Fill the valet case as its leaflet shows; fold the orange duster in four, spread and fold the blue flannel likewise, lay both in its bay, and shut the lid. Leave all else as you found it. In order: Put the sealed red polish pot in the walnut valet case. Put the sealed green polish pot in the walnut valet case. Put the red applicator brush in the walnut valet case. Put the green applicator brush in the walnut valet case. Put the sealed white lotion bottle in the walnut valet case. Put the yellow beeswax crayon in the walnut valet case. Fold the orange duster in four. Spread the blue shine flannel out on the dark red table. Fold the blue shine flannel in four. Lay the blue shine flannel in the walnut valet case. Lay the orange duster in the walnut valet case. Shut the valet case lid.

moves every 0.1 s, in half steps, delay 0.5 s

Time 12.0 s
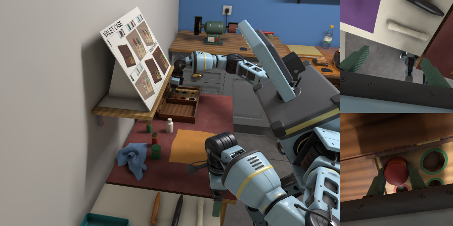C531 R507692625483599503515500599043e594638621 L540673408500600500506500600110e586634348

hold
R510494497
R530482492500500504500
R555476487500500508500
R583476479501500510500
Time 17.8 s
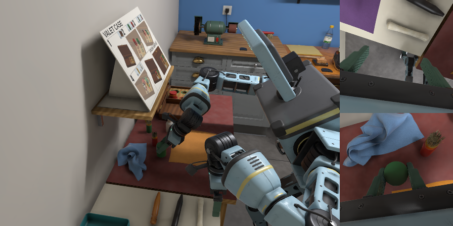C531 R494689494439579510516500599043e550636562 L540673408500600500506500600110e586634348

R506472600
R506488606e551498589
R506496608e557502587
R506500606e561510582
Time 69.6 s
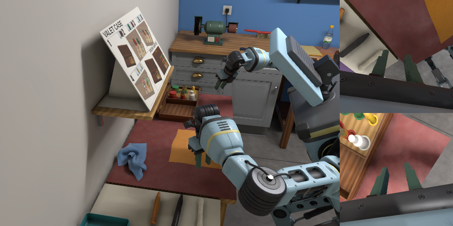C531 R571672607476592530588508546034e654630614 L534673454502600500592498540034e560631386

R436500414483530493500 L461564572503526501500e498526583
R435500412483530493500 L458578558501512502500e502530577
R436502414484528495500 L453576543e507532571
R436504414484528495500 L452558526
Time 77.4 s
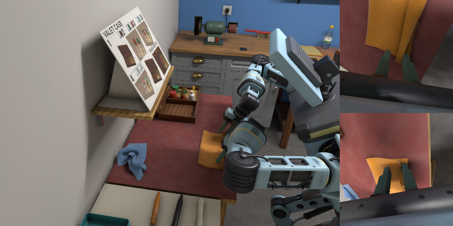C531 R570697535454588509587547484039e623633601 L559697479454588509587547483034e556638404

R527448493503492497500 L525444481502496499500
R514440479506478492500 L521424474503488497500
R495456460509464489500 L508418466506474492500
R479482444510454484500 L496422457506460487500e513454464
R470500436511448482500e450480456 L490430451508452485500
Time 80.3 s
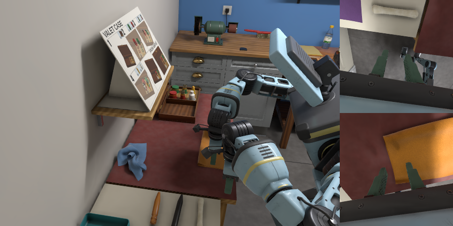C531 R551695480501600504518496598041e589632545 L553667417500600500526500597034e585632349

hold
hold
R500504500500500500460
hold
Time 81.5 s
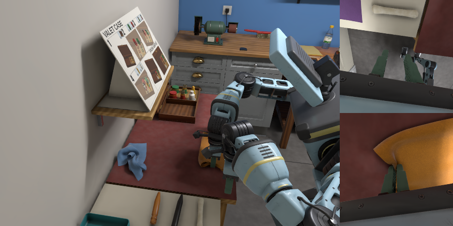C531 R552702480500600504518496598005e589635545 L553667417500600500526500597034e584632349

R501504504
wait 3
R500486506490500501500
R502468512480500502500
R503450522470500506500
R506444530466500505500e528492590
R507446542464500506500e538498601 Le500496500
R511452551464500506500e547510604
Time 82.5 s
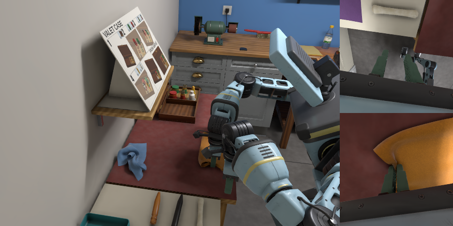C531 R552702481500600504518496598005e589635546 L553667417500600500526500597034e584632349

R512460561464500506500e555522604
R512470570464500506500e565530603
R514478573464500506500e575538600
R514486575464500506500e580544589
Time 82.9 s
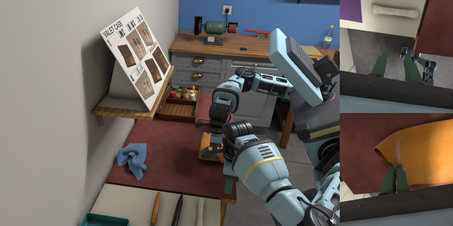C531 R552691486496598481518520596005e595634566 L553667417500600500526500596034e585632349

R515498577464500506500e585552579
R514504575462500506500e585552567
R515516571462500506500e583552555
R513524565464500506500
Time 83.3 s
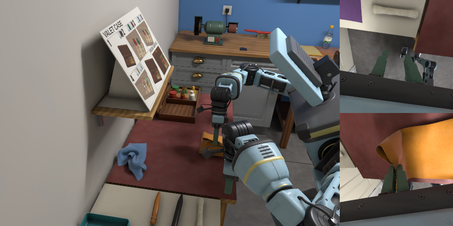C531 R555683498492591458517542589005e605638583 L553667417500600500526500597034e585631349

R510534556466500507500
R507544548466500507500
R507548535476500504500
R506546523486500502500
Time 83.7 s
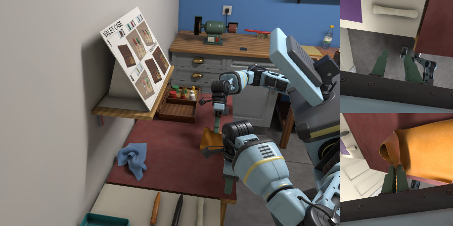C531 R558682517488573433514569572005e627651604 L553667417500600500526500597034e585631349

R501528510
R499510504498500501500
hold
hold
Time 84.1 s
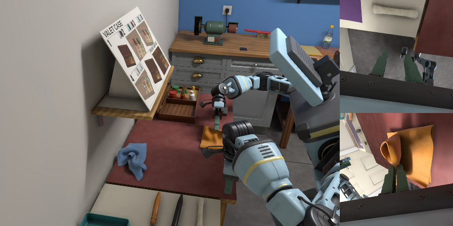C531 R560690529485553417510585552005e639662608 L553667417500600500526500597034e585631349

R499500498500500500516
hold
hold
hold
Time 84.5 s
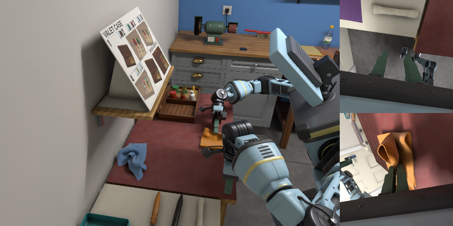C531 R560695531485550415510587549005e640664608 L553667417500600500526500597034e585631349

hold
hold
hold
hold
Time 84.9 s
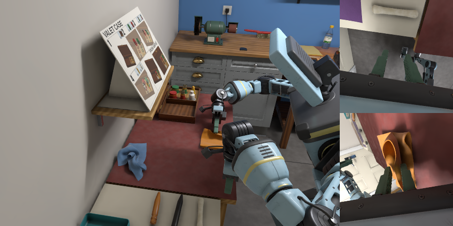C531 R560695531485550415509587549021e640664608 L553667417500600500526500597034e585631349

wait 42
R501500504
R504494520
R508484537
R512464549
R516446547
R540444525e540466520
R565454500e558466523
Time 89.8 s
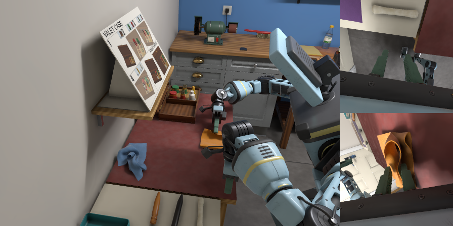C531 R561695531485550415509587549021e641664608 L553667417500600500526500597034e585631349

R584472487e570472521
R590488485
R576498488
R556498490
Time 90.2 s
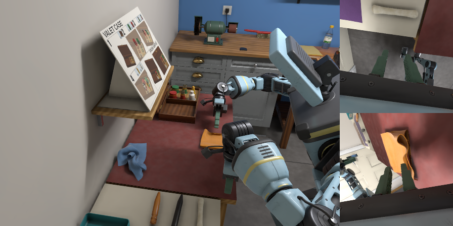C531 R564686541484550415509587549021e648658612 L553667417500600500526500597034e585631349

R530498494
hold
R500502500
hold
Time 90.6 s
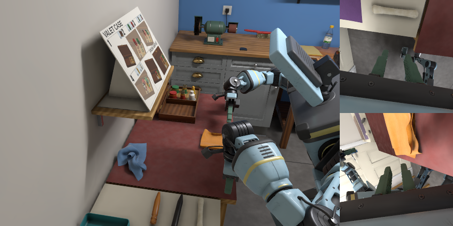C531 R579681539484550415509587549021e660654615 L553667417500600500526500597034e585631349

hold
hold
B504501502
B516504508
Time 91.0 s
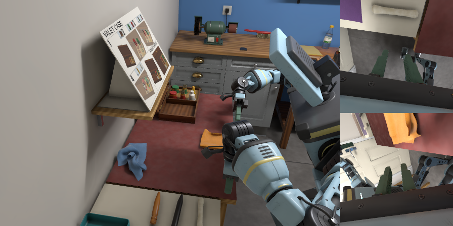C531 R587681538484550415509587549021e667652616 L553667417500600500526500597034e585631349

B531509516
B543513522
B549515525
B548514525
B540512522
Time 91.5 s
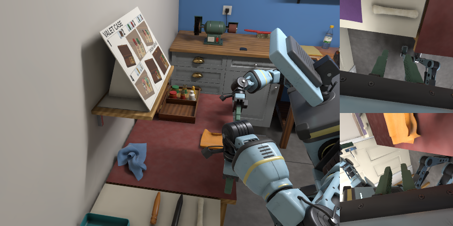C531 R586681537485550415509587549021e662652616 L552667416500600500526500597034e583631348

B527508515
R504498501500500500500 L504498501 B511503506
hold
hold
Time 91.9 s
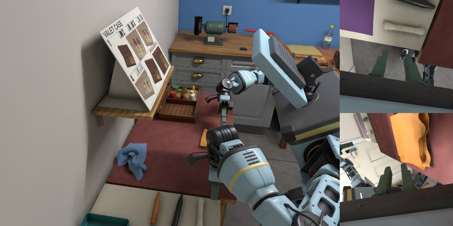C531 R561681530491550414506587549021e631652614 L536668408500600500519500598034e571631341

hold
hold
hold
hold
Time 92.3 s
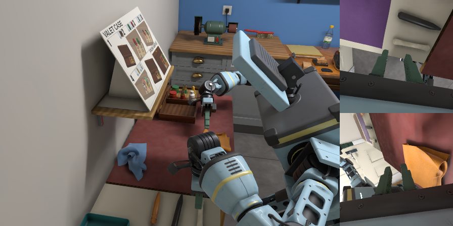C531 R548682526495550414505587550021e619652612 L527668402500600500516500599034e567631338

hold
hold
R490504492513500503514
R481506486526500509500
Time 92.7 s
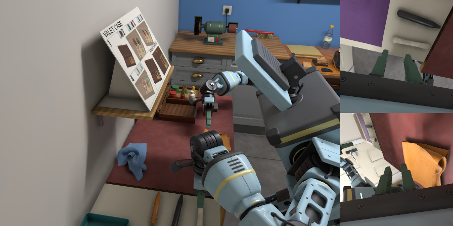C531 R550681526494550413504587550021e620652613 L528668403500600500516500599034e567631338

R471508478540500514500
R464508475548500516500
R460508474551500518500
R458508476553500519500
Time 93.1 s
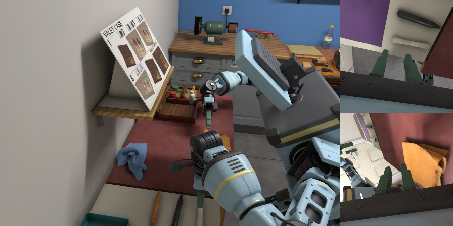C531 R549682526494551414504586551021e619652612 L528667403500600500516500599034e567631338

R458506476553500519500e408472461
R458504476553500519500
R458504476553500519500
R458508474551500518500
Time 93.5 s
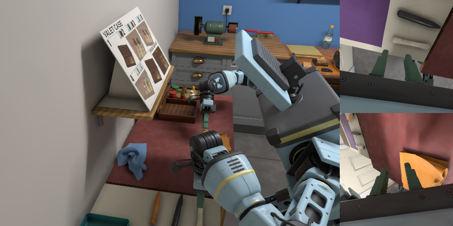C531 R543683521488574433496567574035e605651609 L528667403500600500516500599034e567631338

R452528469542500514500
R444548467531500510500
R424546481518500506500
R405532498
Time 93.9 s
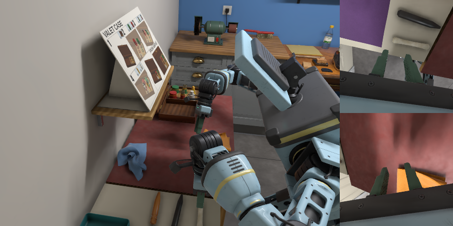C531 R534685516476591467488532594035e584645598 L528667403500600500516500599034e567631338

R398516512
R395508516e477498468
R394502519
R394500519
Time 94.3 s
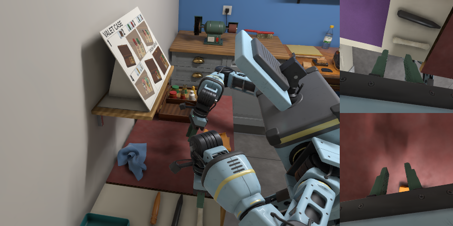C531 R522692509467594493487503599035e569645584 L528667403500600500516500599034e567631338

R396502518
R397502518
R416502516
R439500511
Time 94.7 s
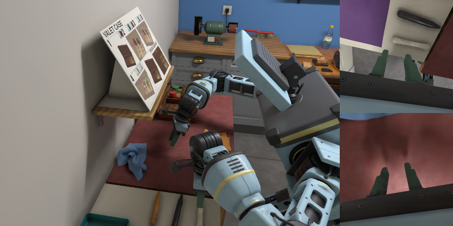C531 R503695511467594494487501599035e565646578 L528667403500600500516500599034e567631338

R467500507
R486500503
hold
hold
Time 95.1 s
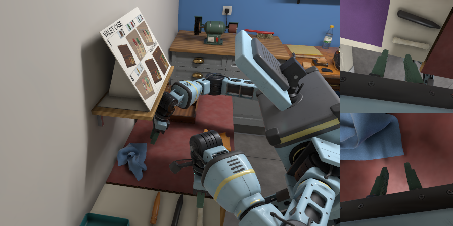C531 R478695515467594494487502599035e557646564 L528667403500600500516500599034e567631338

hold
hold
R502500502
hold
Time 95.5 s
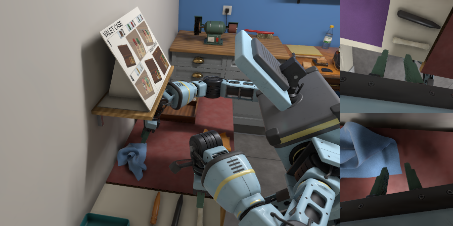C531 R472695516466594494487502599035e556646561 L528667403500600500516500599034e567631338

hold
hold
R499514494
R498528492
R499534494
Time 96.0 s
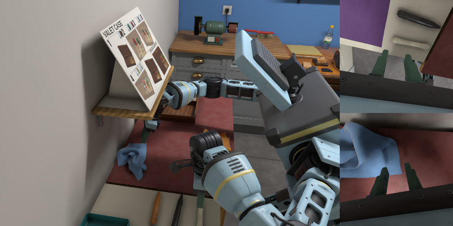C531 R472695516466594494487502599035e556646561 L528667403500600500516500599034e567631338

R498528498
R500516500
hold
hold
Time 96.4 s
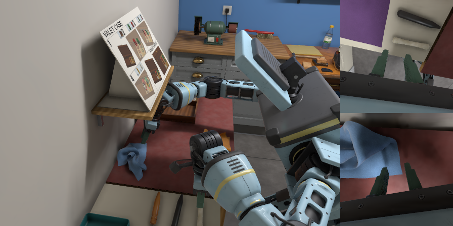C531 R472697515466594493487502599035e556646561 L528667403500600500516500599034e567631338

R500508500502500498466
hold
hold
hold
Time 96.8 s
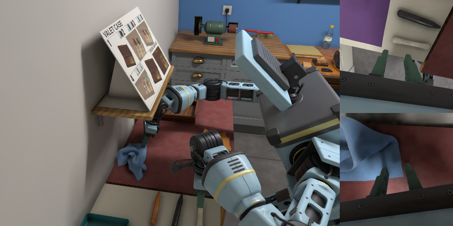C531 R472701515466594493487502599034e556649560 L529667403500600500516500599034e567631338

hold
hold
hold
hold
